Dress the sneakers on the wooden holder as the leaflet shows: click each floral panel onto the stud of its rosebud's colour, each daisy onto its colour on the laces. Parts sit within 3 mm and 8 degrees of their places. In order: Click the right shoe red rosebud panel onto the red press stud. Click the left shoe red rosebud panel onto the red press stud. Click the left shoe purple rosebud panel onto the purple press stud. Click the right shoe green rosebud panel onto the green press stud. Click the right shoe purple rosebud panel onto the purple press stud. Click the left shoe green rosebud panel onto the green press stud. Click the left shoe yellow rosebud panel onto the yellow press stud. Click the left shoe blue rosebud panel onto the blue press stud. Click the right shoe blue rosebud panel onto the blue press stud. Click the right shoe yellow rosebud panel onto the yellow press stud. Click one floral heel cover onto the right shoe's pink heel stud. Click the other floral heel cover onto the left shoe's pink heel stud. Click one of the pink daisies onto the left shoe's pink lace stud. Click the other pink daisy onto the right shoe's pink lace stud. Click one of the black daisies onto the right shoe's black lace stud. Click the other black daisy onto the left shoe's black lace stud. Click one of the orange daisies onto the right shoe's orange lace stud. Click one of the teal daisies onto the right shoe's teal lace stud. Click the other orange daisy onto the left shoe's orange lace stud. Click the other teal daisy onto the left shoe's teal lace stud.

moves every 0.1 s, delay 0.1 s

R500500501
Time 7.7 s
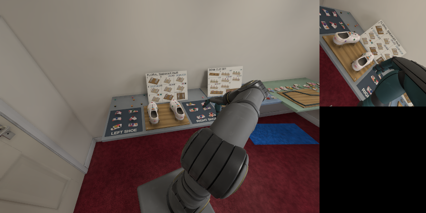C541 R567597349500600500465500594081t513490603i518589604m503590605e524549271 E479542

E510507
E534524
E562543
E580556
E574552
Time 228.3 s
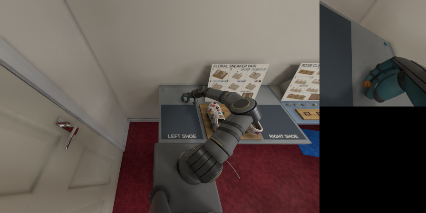C556 R554681386500600500425500566010t513528604i520552605m505551605e586591306 E500556

R515468485500501500500t500507498
R527465474498503500500
R540461461495509499500i500496499
R548457453492515498500
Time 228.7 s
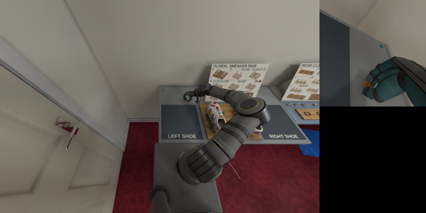C556 R560670380500600499426501568011t513527604i520551605m505550605e588581297 E500556

R553454449488521497500
R555453447486524497500
R555452448485526497500
R555452447486526496500
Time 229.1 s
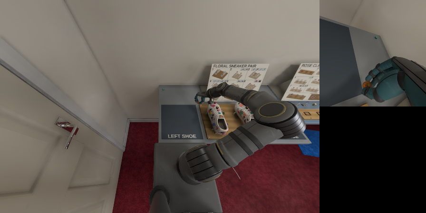C556 R577655363502599487444512582010t513528604i520551605m505550605e584564281 E500556

R555453447487522497500
R554457448490518497500
R544473457493511499500
R531492469
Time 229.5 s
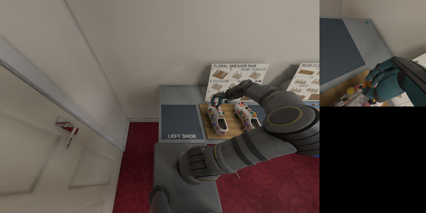C556 R596640345501596474467525591010t513528604i520551605m505550605e575554270 E500556

R517510482
R509518491
R503515496
R501508499
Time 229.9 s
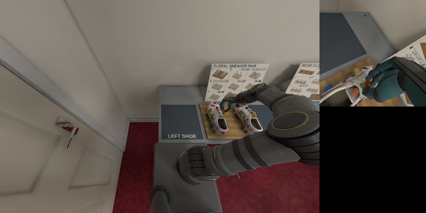C556 R601641339500596472469527591010t513528604i520551605m505550605e576555269 E500556

hold
hold
hold
R500507499500496501500
R501513497500493502500
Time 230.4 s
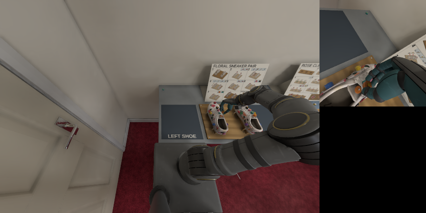C556 R602644338500596471469527591010t513528604i520551605m505550605e577556269 E500556

R501516496500493502500
R501513497e510507497
R500509498
R500506498
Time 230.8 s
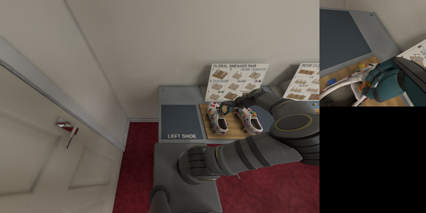C556 R602648337500596471463526589010t513528604i520551605m505550605e581559269 E500556

R500505499
R500504499
hold
hold
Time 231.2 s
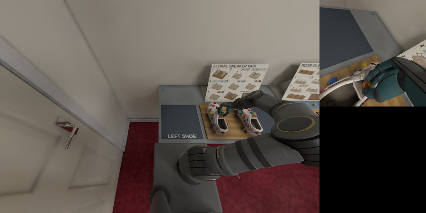C556 R602650336500596472463526589010t513528604i520551605m505550605e582559269 E500556

R500503500500501500500t501510497i499496499
R500505499500502499500t501517494i498492498m500493497
R500506499t502520492i498491497m499491496
R500507499t502521492i498490497
R500508499
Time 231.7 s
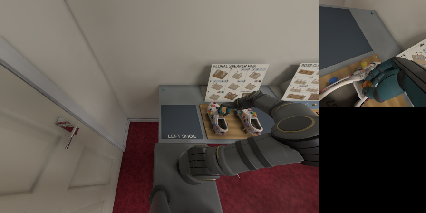C556 R602650336501596472464527590009t513528604i520551605m505548604e582559269 E500556

R500508499m500493497
hold
hold
R500502500
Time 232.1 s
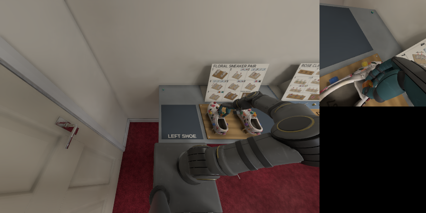C556 R602651336501596472464527590008t513528604i520550605m504547603e582559269 E500556

R500498501m500496499
R500495502
R500494503
R500494503
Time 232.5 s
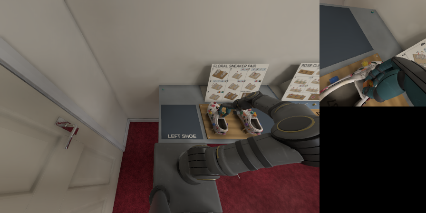C556 R602651336501596472464527589008t513529604i520551605m504548604e581559268 E500556

Ri498489495m500494497
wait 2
R500495503t501510496i499494498m500497498
R499492504t500499500i500500501m500500501
R498484507i500501500m500501500
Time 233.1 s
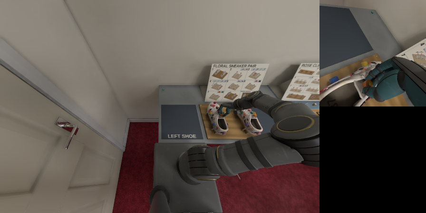C556 R602651336500596471464527589008t513529604i520551605m504548605e581559268 E500556

R494478512t500499500i500502500m500502500
R484480520t500499500i500502500m500502500
R472488528t500494500i500506500m500508500
R457500541t500488500i500511500m501513500
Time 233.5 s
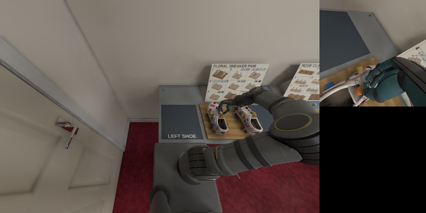C556 R599644340501596472464527590013t513527604i521554606m504550605e578557271 E500556

R445510550t500486500i499513500m501515500
R437517557498502500500i500509500
R434519558496504499500
R434520558492508496500i500501500
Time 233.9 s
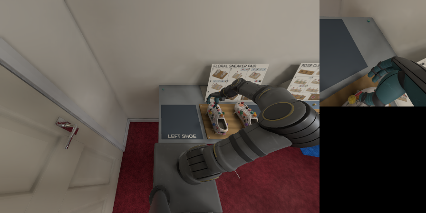C556 R581647357500595470465528589039t513514604i520566606m505565605e576559284 E500556

R435520557489512492500m500501500
R436521557489517487500
R437520556492520484500
R437520555500522482500e444524550
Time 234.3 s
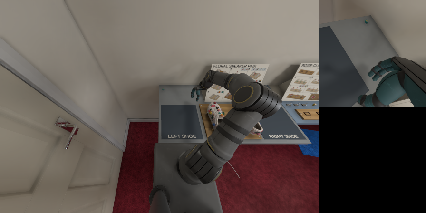C556 R560654375504591458481542589042t513512604i520566606m505566605e563566305 E500556

R437519553509523483500e441523539
R436519553519522486500e440521529
R436518553526520491500
R435518554530516498500
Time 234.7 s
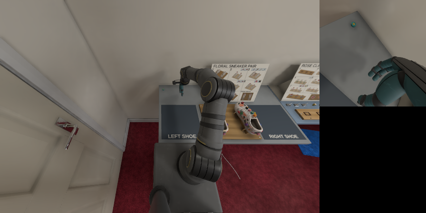C556 R539661394510593465513534593042t513512604i520566606m505567605e544574317 E500556

R436518554530512505500
R442518549524507507500
R452519542517504507500
R468518529510502505500
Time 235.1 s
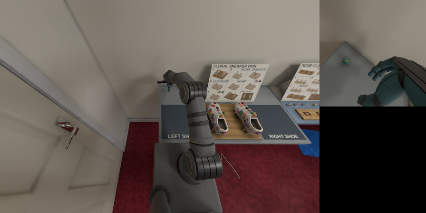C556 R517667412503600493525506597042t513512604i520566606m505567605e529585322 E500556

R484517517
R495511508
hold
hold
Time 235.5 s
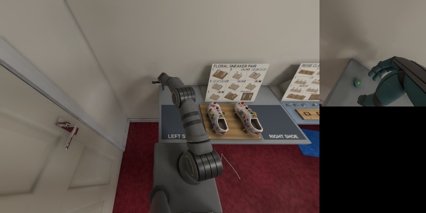C556 R511672418500600499526501597042t513512604i520566606m505567605e527592324 E500556

hold
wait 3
R502499500
hold
hold
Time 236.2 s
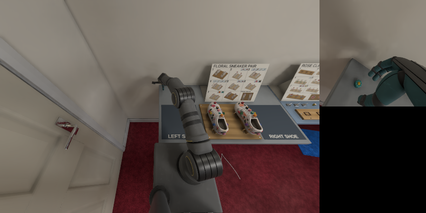C556 R511672418500600500526500597042t513512604i520566606m505567605e527592324 E500556

hold
R499505503t500503500i500497500m500497500
R497511507t500505500i500495500m500495500
R496518508t500505500i500494500
R497520508501500500500t500505500i500494500m500495500
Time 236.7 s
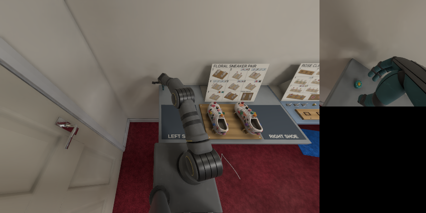C556 R510675420500600500526500597036t513515604i520563606m505563605e526597325 E500556

R498518505t500504500i500494500m500495500
R499514503t500504500i500494500m500495500
R500508501t500504500i500494500m500495500
Rt500504500i500494500m500495500
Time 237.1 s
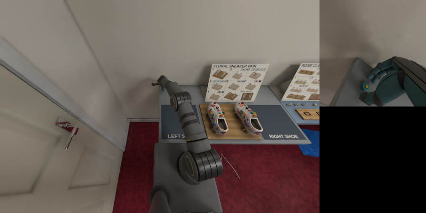C556 R510681421500600500526500597025t513519604i520556606m505558605e526603326 E500556

Rt500504500i500494500m500495500
Rt500504500i500494500m500495500
Rt500504500i500493500m500495500
Rt500505500i500493499m500495500
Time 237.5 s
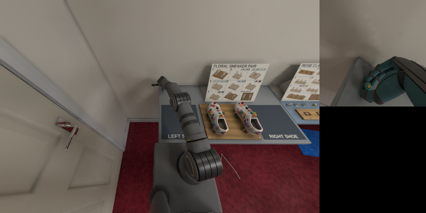C556 R510681422500600501526499597015t513523605i520550606m505552605e526603326 E500556

Rt499500500i500498499m500495500
Rm500495500
Rt501503499i499497499m500499499
Rt501509498i499495499m500499499
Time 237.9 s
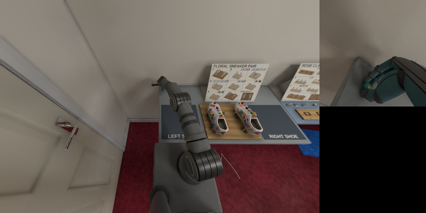C556 R510681422500600501526499597012t512522605i521548605m505547606e526603326 E500556

Rt502512497i499494498m500498498
R501498499
R503489495499501499500t501510498
R506479490499503499500t501509498
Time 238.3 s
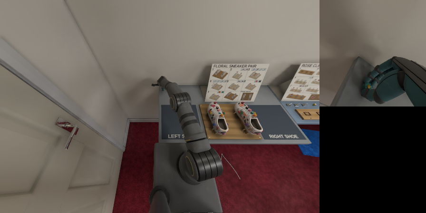C556 R510681421500600500526500597010t512525604i521547606m505548605e526602326 E500556

R518471480498507499500
R533471469497510499500
R550472458496514499500
R561473451495518498500t502511497i498494498m500496498
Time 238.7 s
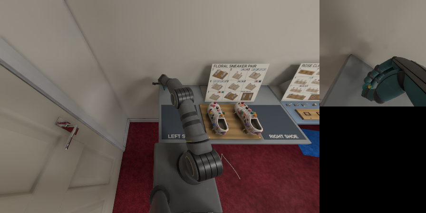C556 R516672414501600498534501594010t512525605i521547605m505548605e527585321 E500556

R566472447494522497500e516447473
R568471446493524497500e517454473
R568471446492526497500e518461473
R568471447492527496500e516466473
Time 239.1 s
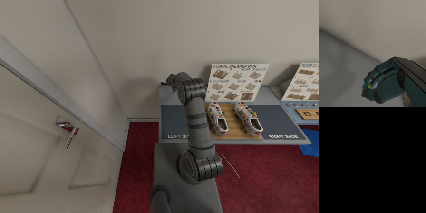C556 R538663397503600492555505583010t512525605i521547606m506548605e532568312 E500556

R568471447492528496500
R568470447493528495500
R568470447493528495500
R568471446493527495500
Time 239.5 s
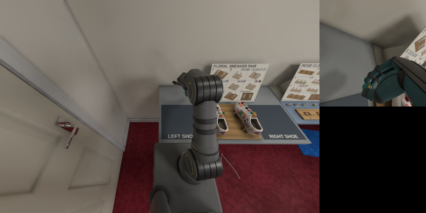C556 R560653379503599484579508561010t512525605i521547606m506548605e537558303 E500556

R568471447493526495500
R568472447494524496500
R568473447495522496500
R566477448495520496500
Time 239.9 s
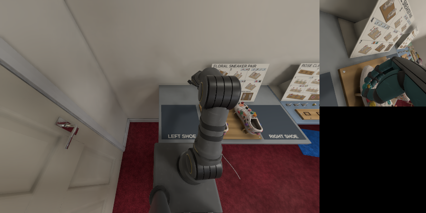C556 R583644361502597476594507535010t512525605i521547606m506548605e542553295 E500556

R555489456496516496500
R540502467497511497500
R523514480498507498500
R511519490
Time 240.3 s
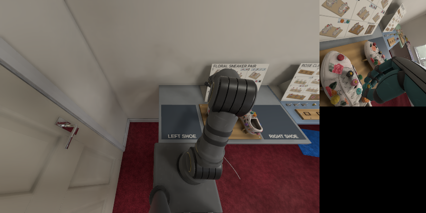C556 R600641346501596472598504518010t512525605i521547606m506548605e545552293 E500556

R504515496499503499500
hold
Rt503510497
hold
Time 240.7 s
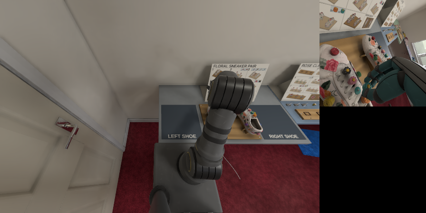C556 R602645344501596471599503514010t512525605i521547606m506548605e545553295 E500556

hold
hold
hold
R500500500
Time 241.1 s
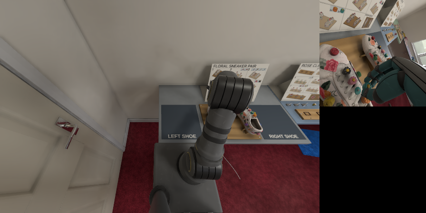C556 R602645344501596471599503514010t513525604i521547606m506548605e545553295 E500556

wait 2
R500508498500505499500
R500515496500509498500
R500518496500509498500
R500514497
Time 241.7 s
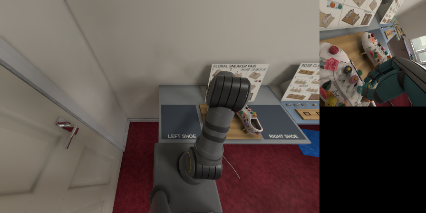C556 R602649343500596471600502507010t513525604i521547606m506548605e545555298 E500556

R501509498
R501506498
R501505498
R500505499
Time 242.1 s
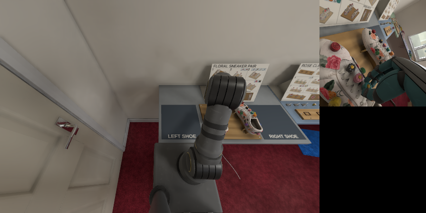C556 R602652342500596471600501505010t513525604i521547606m506548605e545556300 E500556

hold
hold
R500502500
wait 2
R500503499500501499500t501515496i498491497m499493497
R499505499500502499500t502521492i497488495m499490495
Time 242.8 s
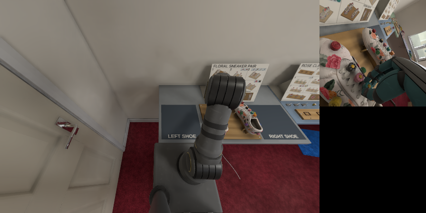C556 R602652342500596472600501505009t513526604i521547606m506548605e545556300 E500556

R499507499t502522492i497488496m499489495
R500508498
R500508498
R500508498
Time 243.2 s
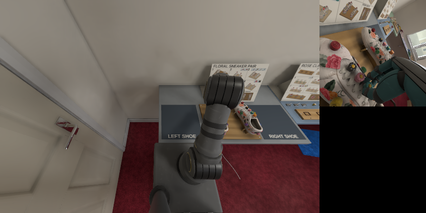C556 R602653342501596472600500504007t513527604i521545606m505548605e544556301 E500556

hold
hold
R500504499
R499501500
R499499501
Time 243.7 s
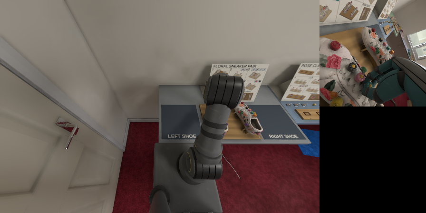C556 R602653342501596472600500503007t513527604i521545606m505548605e545556301 E500556

R499497501
hold
R500498501
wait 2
R500497501500501500500t501511497i498494498m500494498
R500494502t500501500i500501500m500499500
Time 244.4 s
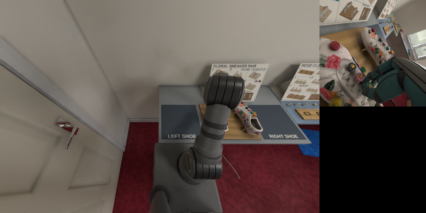C556 R602652342501596471600500504008t513527604i522545606m505549605e544556300 E500556

R500483504t500499500m500501500
R500470504t500499500i500501500m500501500
R500454495t500498500i500502500m500502499
R500444484t500493500i500511500m500507500
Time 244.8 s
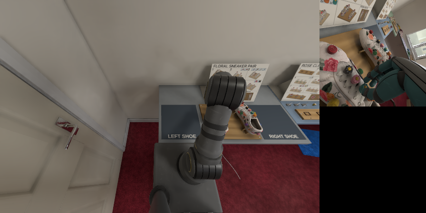C556 R602646343501596472600500503010t513526604i522547606m506550606e544553296 E500556

R501435475t500488500i499516499m500512499
R500435472t500486500i499518499m500515500
R501445475t500490500i498512499
R500461481t500496500
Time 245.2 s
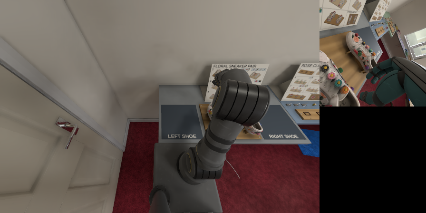C556 R602625336501596472600500503036t513514604i521563605m506563605e544546279 E500556

R501479488i499502500
R500491495
R501497499499500500500
hold
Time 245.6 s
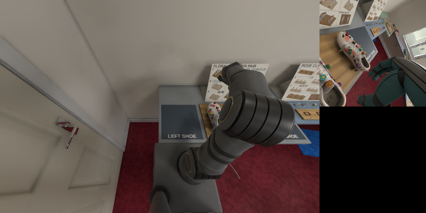C556 R602617332500596472600500503042t513512604i520567605m506567605e544545275 E500556

hold
hold
hold
hold
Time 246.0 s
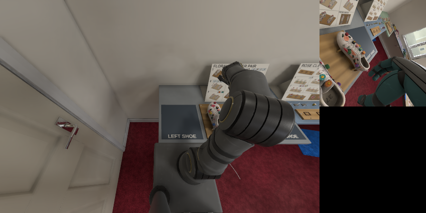C556 R602617332500596471600500503042t513512604i520567605m506567605e544545275 E500556

hold
hold
hold
hold
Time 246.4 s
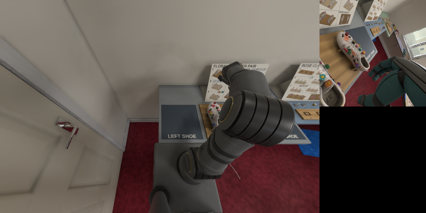C556 R602617332501596471600500503042t513512604i520567605m506567605e544545275 E500556

done
